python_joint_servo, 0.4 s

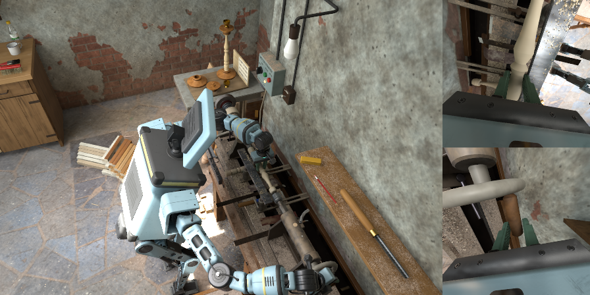R joints 104 83 -54 61 96 -70 -117, 529 -722 1107, 71 2 -70, 70 3 71, 27. L joints 123 1 -83 69 94 -99 -22, 531 -42 1039, 1 0 -100, -100 1 -1, 27. Torso joints 417. Base. Camera -53 -1105 2450, 22 65 -72, 94 -33 -1
right.servo_j([1.811, 1.442, -0.939, 1.062, 1.676, -1.215, -2.045])
right.gripper.move(0.027)
left.servo_j([2.145, 0.022, -1.447, 1.207, 1.636, -1.731, -0.387])
left.gripper.move(0.027)
torso.move(0.417)
base.move(0.000, 0.000, 0.000)

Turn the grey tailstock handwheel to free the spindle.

right.servo_j([1.809, 1.447, -0.939, 1.068, 1.679, -1.213, -2.042])
right.gripper.move(0.021)
left.servo_j([2.145, 0.022, -1.447, 1.208, 1.637, -1.732, -0.386])
left.gripper.move(0.000)
base.move(0.000, 0.000, 0.001)
